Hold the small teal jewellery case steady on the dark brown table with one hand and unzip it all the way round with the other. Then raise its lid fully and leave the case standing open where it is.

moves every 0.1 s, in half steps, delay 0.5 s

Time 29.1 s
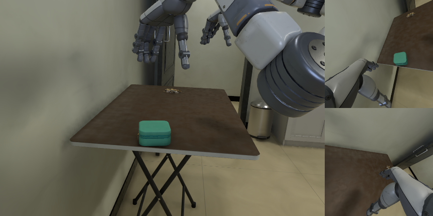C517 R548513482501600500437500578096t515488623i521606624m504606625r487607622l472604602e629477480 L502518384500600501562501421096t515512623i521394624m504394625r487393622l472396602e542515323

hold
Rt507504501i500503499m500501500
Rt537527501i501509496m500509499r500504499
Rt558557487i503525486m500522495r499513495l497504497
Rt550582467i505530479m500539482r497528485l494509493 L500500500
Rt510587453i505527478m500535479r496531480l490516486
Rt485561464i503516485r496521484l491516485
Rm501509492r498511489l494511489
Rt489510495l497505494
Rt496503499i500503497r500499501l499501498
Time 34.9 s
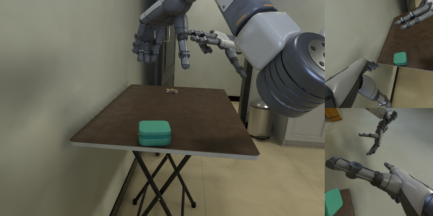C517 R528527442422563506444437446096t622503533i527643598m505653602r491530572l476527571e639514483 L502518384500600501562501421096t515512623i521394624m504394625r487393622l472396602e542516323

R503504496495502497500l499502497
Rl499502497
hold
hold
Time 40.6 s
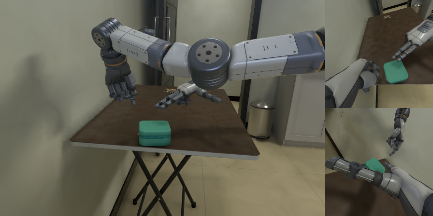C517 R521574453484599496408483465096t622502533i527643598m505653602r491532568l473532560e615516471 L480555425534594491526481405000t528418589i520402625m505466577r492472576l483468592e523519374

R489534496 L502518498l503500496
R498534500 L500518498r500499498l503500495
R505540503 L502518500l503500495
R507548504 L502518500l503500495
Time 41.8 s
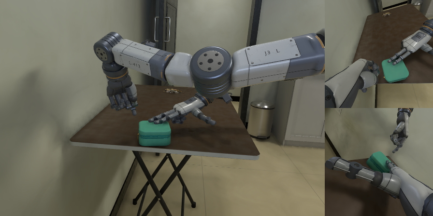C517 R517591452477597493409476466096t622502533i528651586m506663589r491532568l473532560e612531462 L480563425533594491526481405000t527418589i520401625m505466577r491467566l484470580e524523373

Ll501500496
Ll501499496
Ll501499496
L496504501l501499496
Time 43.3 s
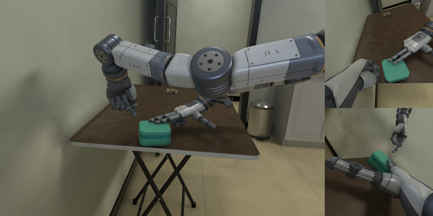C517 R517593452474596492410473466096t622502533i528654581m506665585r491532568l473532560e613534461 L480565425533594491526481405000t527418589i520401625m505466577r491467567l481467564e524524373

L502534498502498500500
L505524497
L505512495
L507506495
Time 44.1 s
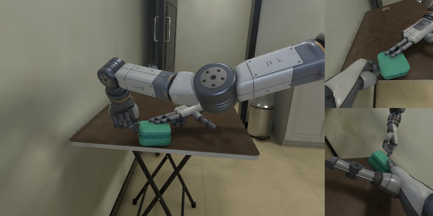C517 R517593452474596492410473466096t622502533i528654581m506665585r491532568l473532560e613534461 L482578423533594492527482405000t527418589i520401625m505466577r491467567l481465561e526531370

L502506478504498501500
L504508470507494504500
L506508473509492508500
L508508473508492510500
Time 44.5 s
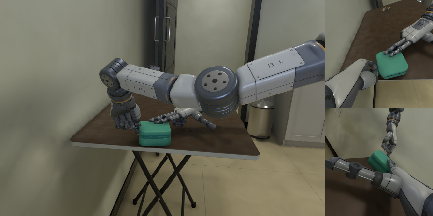C517 R517593452474596492410473466096t622502533i528654581m506665585r491532568l473532560e613534461 L483578423533594492528482405000t527418589i520401625m505466577r491467567l481465561e527532368

L511508476508494510500
L512508480507496507500
L513506486505496505500
L507504493504498503500
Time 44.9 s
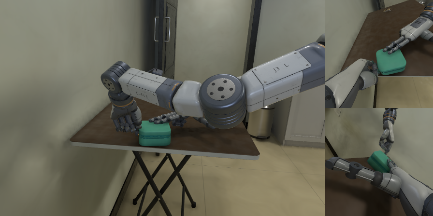C517 R517593452474596492410473466096t622502533i528654581m506665585r491532568l473532560e613534461 L484579418530595497531487406000t527417589i520399624m505466577r491467567l481465561e528535360

hold
L500504502
hold
hold
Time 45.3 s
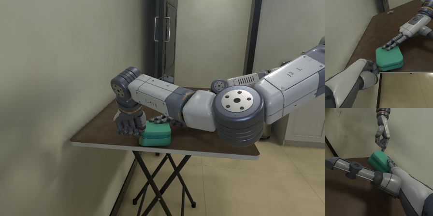C517 R517593452474596492410473466096t622502533i528654581m506665585r491532568l473532560e613534461 L486580414523597504536495407000t527417589i519399624m505466577r491467567l481465561e532537347

L507504497502500502500
L513506495503498505500
L519508496505498507500
L521508498507498507500
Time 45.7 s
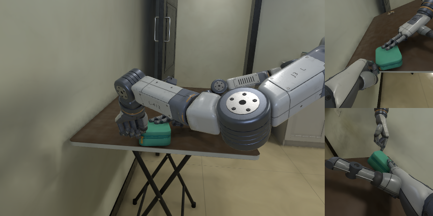C517 R517593452474596492410473466096t622502533i528654581m506665585r491532568l473532560e613534461 L487580413522597505537497407000t527417589i519400624m505466577r491467567l481465561e533537344

L524506501507498507500
L526506503504498509500
L525506505504498511500
L527506506504498511500
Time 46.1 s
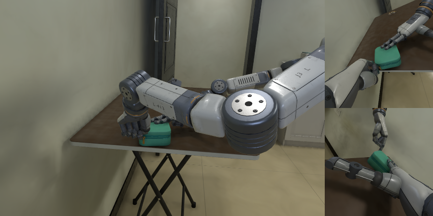C517 R517593452474596492410473466096t622502533i528654581m506665585r491532568l473532560e613534461 L489580412519598507539499408000t527417589i518401625m505466577r491467567l481465561e534537340

L525506505502498509500
L521504506500498508500
Le504494491
L501502504
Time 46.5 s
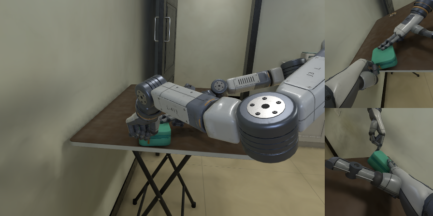C517 R517593452474596492410473466096t622502533i528654581m506665585r491532568l473532560e613534461 L494581412511599511541506409000t527418590i518403625m505466577r491467567l481465561e538536333

hold
hold
L507504504501500504500
L520504504500498508500
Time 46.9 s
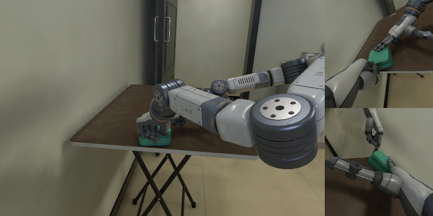C517 R517593452474596492410473466096t622502533i527654581m506665585r491532568l473532560e613534461 L499582412504599513542510410000t527418590i519404625m505466577r491467567l481465561e541535327

L527504506500498510500
L527504508498498512500
L525504507496498511500
L523502507496498509500
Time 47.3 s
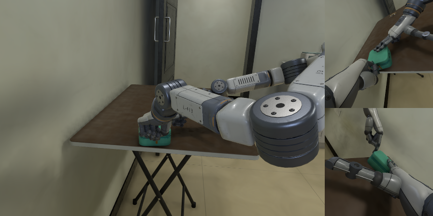C517 R517593452474596492410473466096t622502533i527654581m506665585r491532568l473532560e613534461 L500582412504599512542510410000t527418590i519404625m505466577r491467567l481465561e541534327

L521502508496498509500
L518502510496498509500
L514502511498498508500
L510502510499500506500
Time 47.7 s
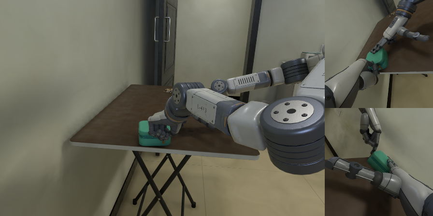C517 R517593452474596492410473466096t622502533i527654581m506665585r491532568l473532560e613534461 L506582413495599511543512411000t527418590i519404625m505466577r491467567l481465561e544535324

L502502509
hold
hold
L502502511498500502500
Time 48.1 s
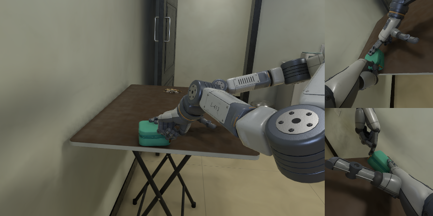C517 R517593452474596492410473466096t622502533i527654581m506665585r491532568l473532560e613534461 L511582414488599509544513411000t527418590i519403625m505466577r491467567l481465561e546538324

L507502518497498505500
L505502524496498507500
L501502525496498509500
L499502526496498509500
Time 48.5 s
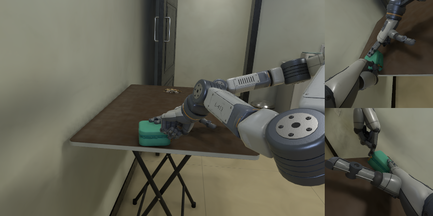C517 R517593452474596492410473466096t622502533i527654581m506665585r491532568l473532560e613534461 L512582415486599508543514411000t527418590i519404625m505466577r491467567l481465561e547540324

L495502525496500509500
L492502529498500510500
L492502531498500512500
L492504529500500512500
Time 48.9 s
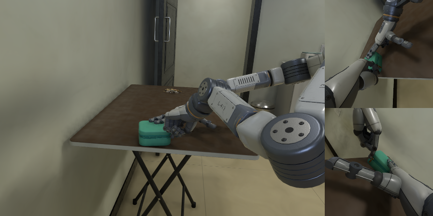C517 R517593452474596492410473466096t622502533i527654581m506665585r491532568l473532560e613534461 L514582418482598506543513411000t527419591i520405626m505466577r491467567l481465561e547542327

L491506523502500511500
L491506514502500509500
L493504507
hold
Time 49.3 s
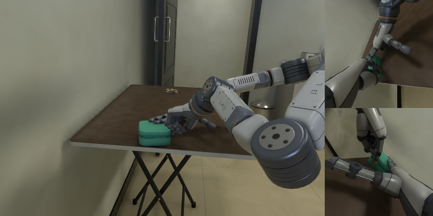C517 R517593452474596492410473466096t622502532i527654581m506665585r491532568l473532560e613534461 L514582423475597504542514411000t527419591i521405626m505466577r491467567l481465561e546546332

hold
L492504509501502504500
L490506516502504509500
L492506521504504511500
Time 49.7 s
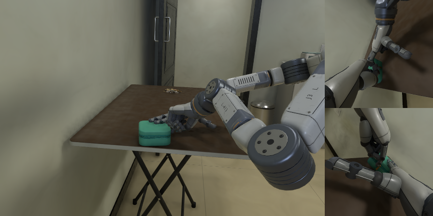C517 R517593452474596492410473466096t622502532i527654581m506665585r491532568l473532560e613534461 L514582427469595505540518410000t527419591i521405626m505466577r491467567l481465561e547550336

L492506519504502509500
L492506511503502507500
hold
hold
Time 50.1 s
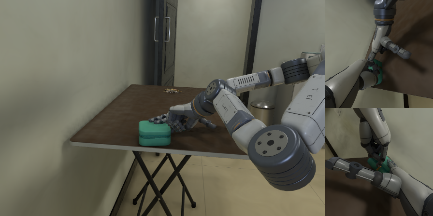C517 R517593452474596492410473466096t622502532i527654581m506665585r491532568l473532560e613534461 L513582428467594506539519410000t527419591i521405626m505466577r491467567l481465561e547550336

R508514500 L498504498
R502486498 L503502495
R496464497 L503502496
R495452497e481446504
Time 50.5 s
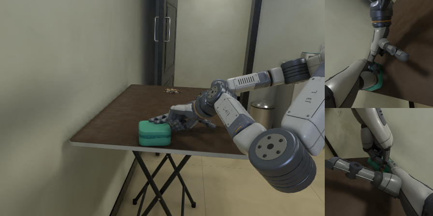C517 R517593452474596492410473466096t622502532i527654581m506665585r491532568l473532560e613534461 L513583431461592509535524409000t527419590i521404625m505466577r491467567l481465561e548552338

R496456497i500499502m499496505
R502466498i500500499m500498502 L500500500498500498500
R524486511501504496500i500500499 L498496502493504496500
R546498524500508498500e551496551 L494494501485512493500
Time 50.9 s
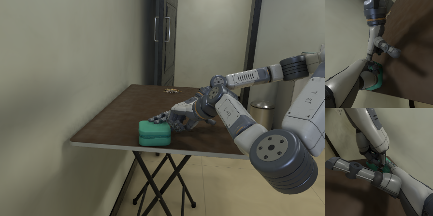C517 R517589452478597493409477465096t622502532i527648591m505660594r491532568l473532560e613532462 L513583430461592509535524409000t527418590i521402625m505466577r491467567l481465561e549552337

R566500528500510500500e569494563 L490490500478518487500
R573500521500512502500e571480562 L488488500477522485500
R574500507498514500500 L485488501477524485500
R568502487498514500500 L485490501477524483500
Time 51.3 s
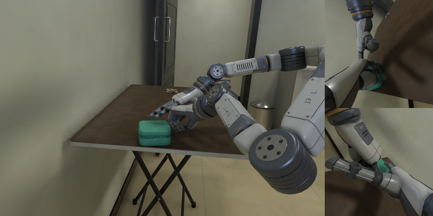C517 R517581452484599496408483465096t622502532i527644596m504653602r491532568l473532560e611524464 L513583430462592508535522409000t527418590i521402625m505466577r491467567l481465561e548552337

R556502465498516500500 L487490503477524483500
R547502450498518498500 L489490506475524485500
R537502440498518500500 L490490508474522487500
R528504434500520500500 L490488510472520488500
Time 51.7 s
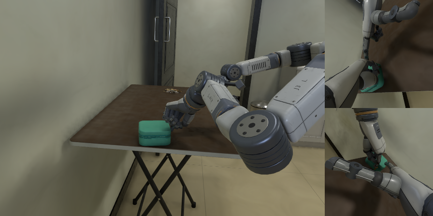C517 R532581457483598497405483473096t622502532i527644596m505653602r491532568l473532560e624521477 L511581430471596498523505403000t527418590i521402625m505466577r491467567l481465561e540546340

R515504428500520500500 L492488511469518490500
R504502423500522500500 L492490511469518494500
R489504424500522500500 L493490513468518495500
R475504425500524500500 L493490513468516497500
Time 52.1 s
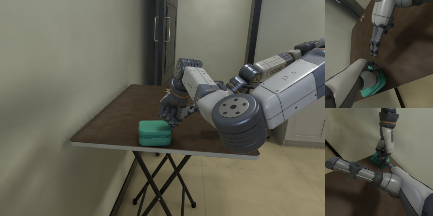C517 R544581449483599499403483485096t622502532i527644596m505653602r491532568l473532560e634520483 L509578430481597484505484401000t527418590i521402625m505466577r491467567l481465561e533541349

R455504433500526500500 L495492513469516502500
R434502445500528502500e431534418 L500492512470516506500
R421502476500526500500e438520422 L502492511476512509500
R418502500500524500500 L502494511480510510500
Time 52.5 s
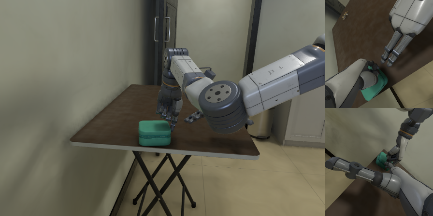C517 R546582433483598501402482501096t622502532i527644596m505653602r491532568l473532560e632530479 L507576431484592465490463408000t527418590i521402625m505466577r491467567l481465561e530538364

R429500516502520500500 L500496508484510507500
R445500521500514502500 L501498506487508505500
R468510516500508502500
R490522508
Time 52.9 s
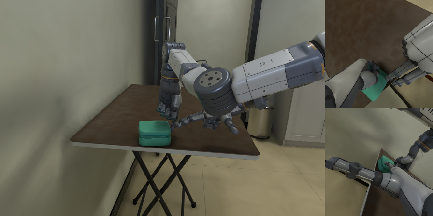C517 R535582420483598504404482520096t622502532i527644596m505653602r491532568l473532560e618538464 L506573433477581447481443421000t527418590i521402625m505466577r491467567l481465561e529534378

R502536500
R508546500
R513554499
R513562499
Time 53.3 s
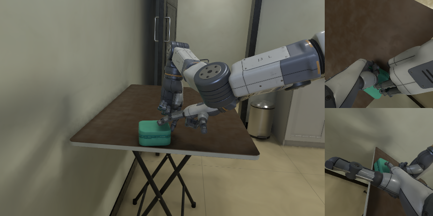C517 R521582423484598507407482533096t622502532i527644596m505653602r491532568l473532560e609537452 L506572435469573439479433429000t527418590i521402625m505466577r491467567l481465561e530532385

R515564499i501495507m501492511e511530484 L496502501
R514564501i501493510m501491513e510526484 L494502501
R514554503i501491514m501489517e503514486 L490502500
R514546503 L488502500
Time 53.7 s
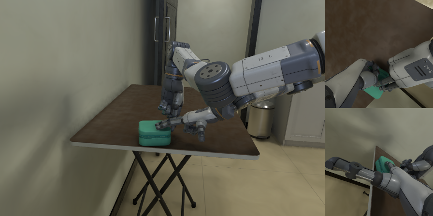C517 R521588423480598508408479533096t622502532i526647591m504659594r491532568l473532560e610540450 L506572434469573440479433429000t527418590i521402625m505466577r491467567l481465561e530532386

hold
hold
L496502501
hold
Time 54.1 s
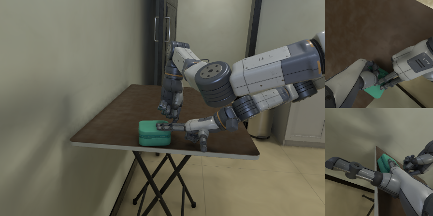C517 R521594422474596509410472533096t622502532i525655578m503667581r491532568l473532560e613545448 L506572434469574440479433429000t527418590i521402625m505466577r491467567l481465561e530532386

L495502503
R511540504 L494504509505498497500
L490506516511496494500
L490506518516496493500
L490506518516494491500
R513540505495500476500 L488508518516494493500
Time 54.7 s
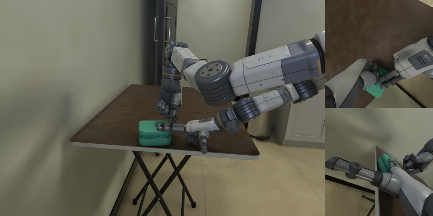C517 R522594422473596509410472533096t622502532i526656577m503667580r491532568l473532560e613546448 L505572434469574440479433429000t527418590i522401625m505466577r491467567l481465561e530531386

L488508518513496495500
R511540504 L487506516509496494500
L487504514507496495500
L490504508
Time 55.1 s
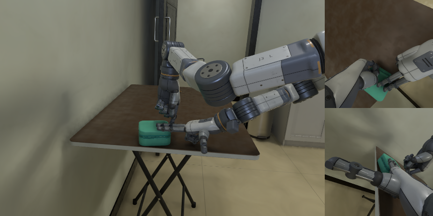C517 R521594422473596509410472533096t622502532i526656577m503667580r491532568l473532560e613546448 L504572437474580445478440423000t527418590i522402625m505466577r491467567l481465561e530531386

hold
hold
hold
L487504501502498498500
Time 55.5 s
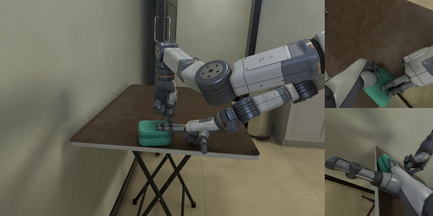C517 R521594423473596509410472533096t622502532i526656577m503667580r491532568l473532560e613546448 L502574441480585451477448418000t527418590i522402625m505466577r491467567l481465561e530531387

L481504504505496495500
L476504505505496495500
L474504505503496496500
L473504503501494496500
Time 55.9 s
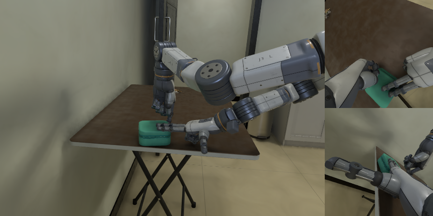C517 R521594423473596509410472533096t622502532i526656577m503667580r491532568l473532560e613546448 L502574441480586452477449417000t527418590i522401625m505466577r491467567l481465561e530531387

L476504499499494496500
L472504498499494496500
L470504496498492498500
L472504496500492498500
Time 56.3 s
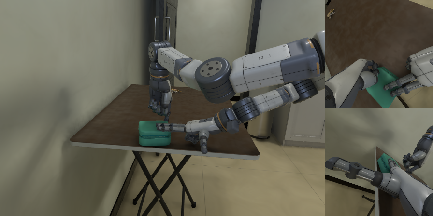C517 R521594423473596509410472533096t622502532i526656577m503667580r491532568l473532560e613546448 L499574442484588455478452415000t527418589i522399625m505466577r491467567l481465561e530530388

L478504496500492500500
L486504497
L492504498500498500500
hold
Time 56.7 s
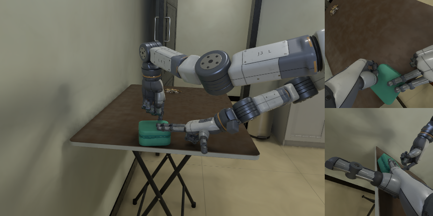C517 R521594423473596509410472533096t622502532i526656577m503667580r491532568l473532560e613546448 L494574442489588454480453414000t527417589i522399624m505466577r491467567l481465561e530527392

hold
L488504498502496500500
L480504496502490500500
L475504495504486503500
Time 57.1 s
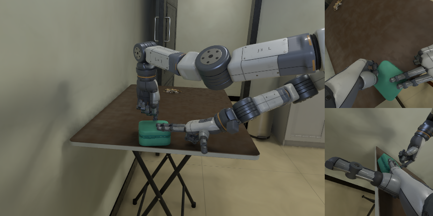C517 R521594423473596509410472532096t622502532i526656577m503667580r491532568l473532560e613546448 L491574442491588454484453413000t527417589i522399624m505466577r491467567l481465561e531524394

L475506495505482503500
L477508493506480499500
L479508492509482498500
L479506492509484498500
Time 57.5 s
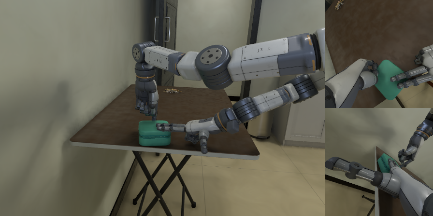C517 R521594423473596509410472532096t622502532i526656577m503667580r491532568l473532560e613546448 L489574441492589455486454412000t527417589i522399624m505466577r491467567l481465561e530524394

L480506490509484498500
L484506490507484497500
L488506489507488497500
hold
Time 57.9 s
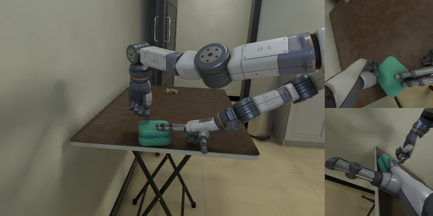C517 R521594423473596509410472533096t622502532i526656577m503667580r491532568l473532560e613546448 L485575440497591458498458409000t527417589i522399624m505466577r491467567l481465561e530523394

L496504497500498498500
hold
hold
L493506493503496496500
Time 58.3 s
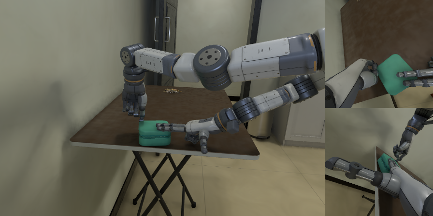C517 R521594423473596509410472533096t622502532i526656577m503667580r491532568l473532560e613546448 L482575438503593464508464407000t527417589i522399624m505466577r491467567l481465561e529523390

L491508484508492491500
L490508478511488486500
L491510474511488486500
L495510474511488488500
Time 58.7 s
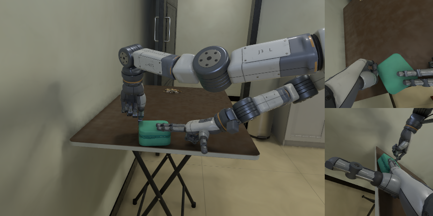C517 R521594423473596509410472532096t622502532i526656577m503667580r491532568l473532560e613546448 L482575438505594465509465407000t527417589i521399624m505466577r491467567l481465561e528524389

L498508479508490489500
L500506488504494493500
hold
L500506498
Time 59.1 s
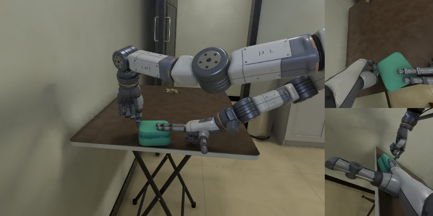C517 R521594423473596509410472532096t622502532i526656577m503667580r491532568l473532560e613546448 L481576435513595472513471405000t527417589i521397624m505466577r491467567l481465561e528524387

hold
hold
L492504500498504502500
R511534504 L485500503495506503500
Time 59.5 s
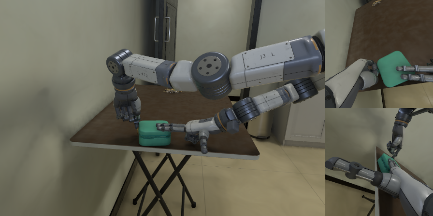C517 R521594423473596509410472532096t622502532i526656577m503667580r491532568l473532560e613546448 L481577432520596478518475405000t526417589i520396623m505466577r491467567l481465561e527527382

R507512507 L484480507
R500486508 L488456508498502502500
R496464509 L495434505499496504500
R492454509m500491513 L502428502499486504500
R495458505i499497504m499495507 L506446499501476506500
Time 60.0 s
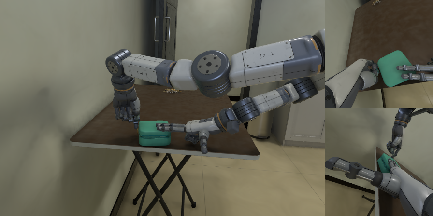C517 R521594423473596510410472533096t622502532i526656577m503667580r491532568l473532560e613546448 L480577431519596477517474405000t526417589i520399624m505466577r491467567l481465561e527526383

R504470499i500499501m500498502 L512472500503468507500
R531482488e508496520 L514490501503466507500
R559490483500498500500 L514494501502464509500e498524459
R572496498500488502500 L516496501502464509500e500518459
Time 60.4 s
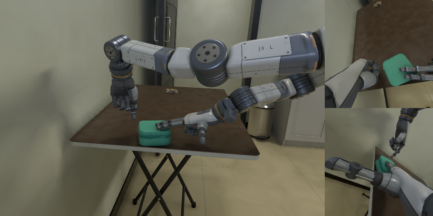C517 R521588424479597508408478533096t622502532i527646594m505657597r491532568l473532560e612543449 L478566433517596476519473405000t526418589i521401625m505466577r491467567l481465561e526520385

R570500518499478504500 L516498501502466509500
R554504544499470504500 L514500503502466509500
R535506558501466506500 L514500501503464507500
R519506565501464506500 L514500501503464507500
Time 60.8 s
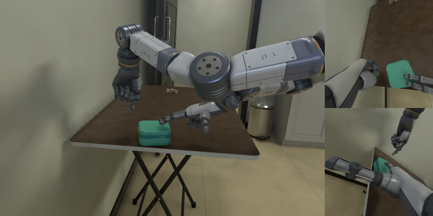C517 R525582422483598507408481533096t622502532i527644596m505653602r491532568l473532560e611540452 L480560433517597481541476412000t526418589i521401625m505466577r491467567l481465561e525526376

R515508566499464506500 L514502501502464509500
R512508570499466506500 L514502501502464509500
R511508568500468508500e536448544 L514502501502466509500
R508508561500470508500e521442537 L514504501502466509500
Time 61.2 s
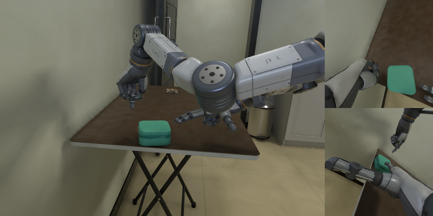C517 R538582428478598504404478517096t622502532i527644596m505653602r491532568l473532560e623542465 L483559433514598487564481425000t526418589i521401625m505466577r491467567l481465561e526530368

R506510550499476506500e509444526 L514504503502464509500
R503516535499484504500e499460514 L516504501503464507500
R502520521500490502500e493478505 L516502501503466507500
R501514506 L516504501500466508500
